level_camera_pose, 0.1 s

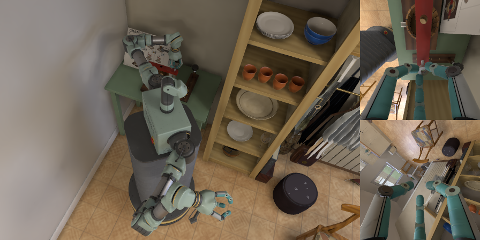R 248 1091 313, 83 56 1, -9 11 99, 30, tips 0 -23 147, 20 11 147, -20 11 147. L 45 1417 1372, 1 100 0, -17 0 98, 17, tips 0 20 146, 9 -5 143, -16 -11 146. Base. Camera 1713, 5 84 55, 100 -6 0
R562773328583556501491511599030t500500500i500500500m500500500 L511854593501600500483500598017t500500500i500500500m500500500 B500500500

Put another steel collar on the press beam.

Ri500501500m500501500 L511855593500600500483500599002t500493497i500501499m505509496
